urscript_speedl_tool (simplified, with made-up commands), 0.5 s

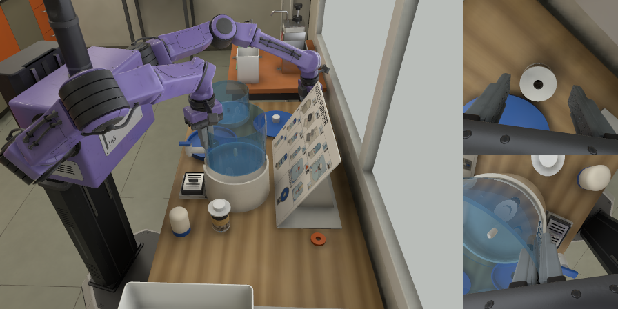R -101 613 803, 0 100 -1, -85 0 -53, 6. L 282 778 1226, 14 99 7, 44 0 -90, 78. Base. Camera 850, -3 63 77, 100 5 0

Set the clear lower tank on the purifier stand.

right: speedl(in_tool([0.001, 0.001, 0.053, 0.02, 0.00, 0.00]), a=5)
right: rq_move(255)
left: speedl(in_tool([-0.011, -0.003, 0.068, 0.00, 0.00, 0.00]), a=5)
left: rq_move(43)
set_base([0.000, 0.000, 0.000])
